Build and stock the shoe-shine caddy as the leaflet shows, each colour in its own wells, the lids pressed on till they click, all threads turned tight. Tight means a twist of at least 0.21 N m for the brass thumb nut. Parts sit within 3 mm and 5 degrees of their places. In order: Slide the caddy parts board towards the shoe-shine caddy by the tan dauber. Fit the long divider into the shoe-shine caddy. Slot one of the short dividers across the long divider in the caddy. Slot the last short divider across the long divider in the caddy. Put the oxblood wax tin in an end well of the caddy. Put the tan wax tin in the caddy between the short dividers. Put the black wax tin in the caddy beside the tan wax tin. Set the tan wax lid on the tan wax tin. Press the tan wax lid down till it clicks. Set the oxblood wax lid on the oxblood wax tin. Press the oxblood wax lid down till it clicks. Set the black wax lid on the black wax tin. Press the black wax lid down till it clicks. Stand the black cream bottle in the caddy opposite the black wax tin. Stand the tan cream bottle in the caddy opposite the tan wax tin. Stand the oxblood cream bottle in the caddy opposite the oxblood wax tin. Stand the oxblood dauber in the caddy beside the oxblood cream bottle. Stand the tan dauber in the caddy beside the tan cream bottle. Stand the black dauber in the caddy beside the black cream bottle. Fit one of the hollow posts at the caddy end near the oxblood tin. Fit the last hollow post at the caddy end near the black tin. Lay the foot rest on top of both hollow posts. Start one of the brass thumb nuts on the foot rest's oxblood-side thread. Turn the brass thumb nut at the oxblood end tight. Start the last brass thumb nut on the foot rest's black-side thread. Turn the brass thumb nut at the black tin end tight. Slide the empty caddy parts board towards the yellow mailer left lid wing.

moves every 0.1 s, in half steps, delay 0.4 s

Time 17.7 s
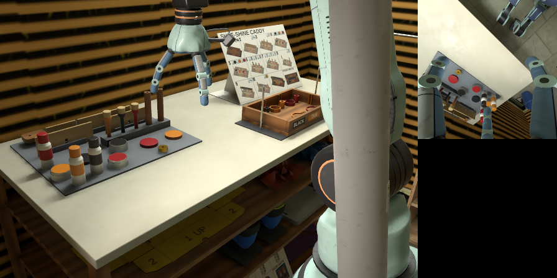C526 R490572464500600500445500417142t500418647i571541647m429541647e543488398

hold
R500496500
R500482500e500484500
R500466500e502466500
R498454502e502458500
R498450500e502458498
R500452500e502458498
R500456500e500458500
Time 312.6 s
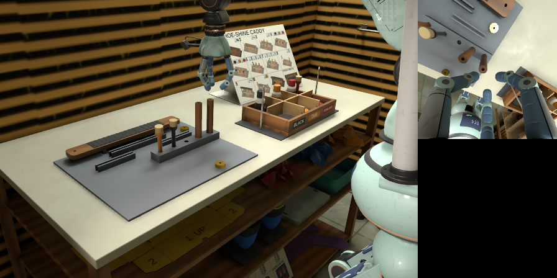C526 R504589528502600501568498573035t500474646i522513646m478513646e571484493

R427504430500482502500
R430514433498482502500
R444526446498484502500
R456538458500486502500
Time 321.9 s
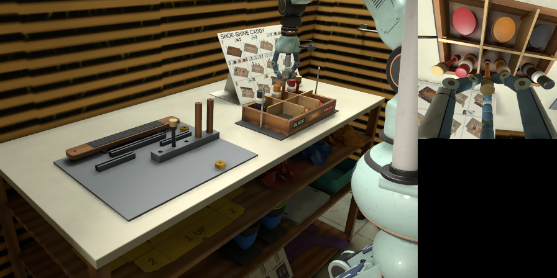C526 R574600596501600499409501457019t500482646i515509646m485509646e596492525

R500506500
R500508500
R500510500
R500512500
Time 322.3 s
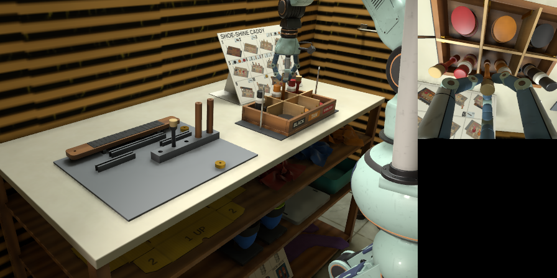C526 R573602596501600499409501457019t500482646i516509646m485509646e595493526

R500512500
R500510500
R500510500
R500512500
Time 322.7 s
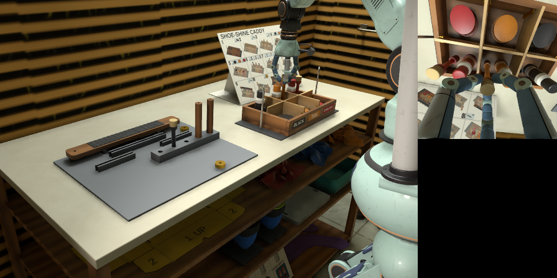C526 R573604596501600499409501457019t500482646i516508646m485509646e595494526

R500512500
R500512500
R500510500
R500508500
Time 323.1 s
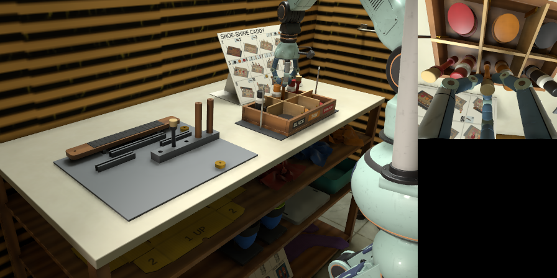C526 R573606596501600499409501457019t500482646i516508646m485509646e595495527

R500504500
R500502500t500504498i495497498m504497498
Rt500499500i499500500m501500500
Rt500498500i502501500m498501500
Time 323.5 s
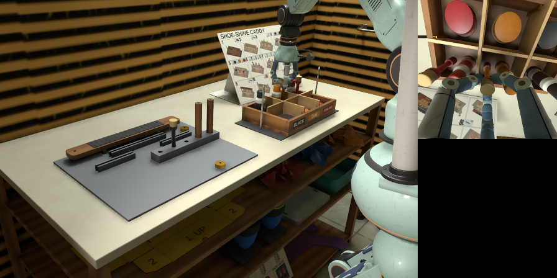C526 R573609596501600499409501457019t500482646i516508646m485509646e595496528

Rt500497500i503502500m498502500
hold
Rt500499500m499501500
Rt500499500m498501500
Ri501501500
Rt500499500m498501500
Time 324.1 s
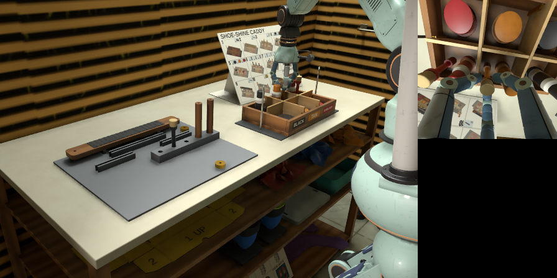C526 R573609596501600499409501457024t500479646i518510646m483510646e595496528

Rt500499501
hold
R500490500i501500501
R500474500
R500458498
R497448495
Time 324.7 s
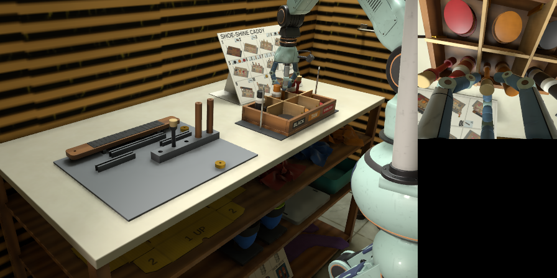C526 R573609596501600499409501457029t500478646i519511646m481511646e594496528

R485448485t500497500i502501500m497501501
R466458468
R447472448
R434486435m499501500
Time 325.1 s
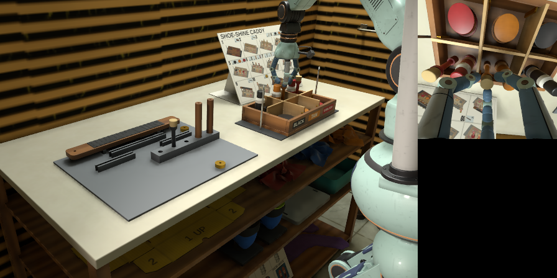C526 R573606596501600499409501457030t500477647i520511647m480512646e595494526

R427494428500498500500
R426498425
R426498425
R425498427
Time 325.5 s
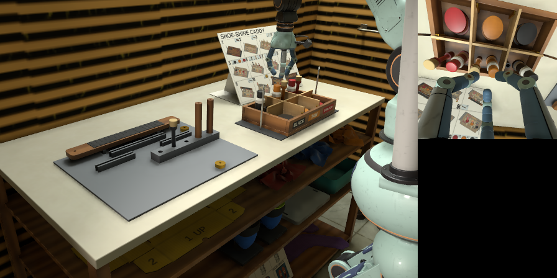C526 R566595589501600500409501458034t500475647i522512647m478512647e594488519

R425498427
R424498425
R426496425500498502500
R424498425
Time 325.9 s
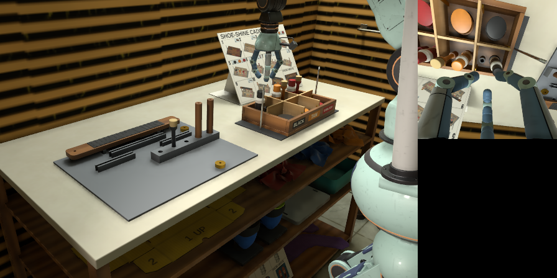C526 R552594575501600500410501457035t500474647i522512647m478513647e588484511

R424498425
R426498425
R426498425498498502500
R425498427
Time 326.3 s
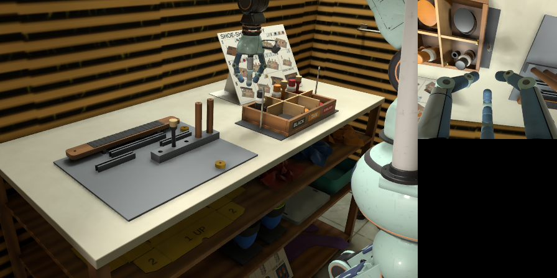C526 R534594557501600500410501456035t500474647i522512647m478513647e583482504

R425496427
R426496425
R426498425
R423498427500498502500
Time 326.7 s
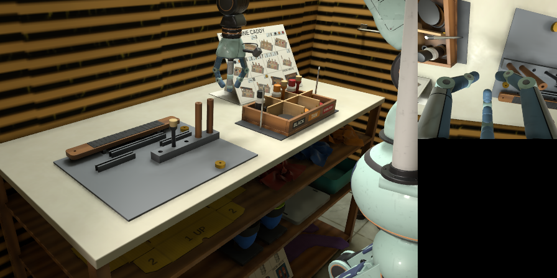C526 R517593540501600500410501456035t500474647i522512647m478513647e576483498

R425498427
R429498430
R436504436
R444514446
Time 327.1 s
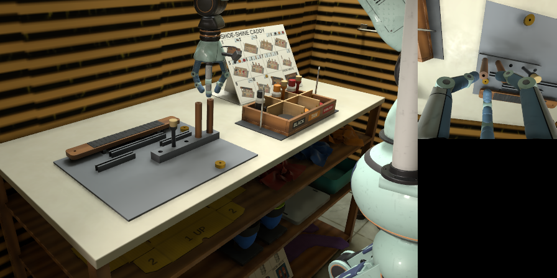C526 R500592524501600500411501455035t500474647i522512647m478513647e568486492

R457522459
R471530472
R485530485
R493526494
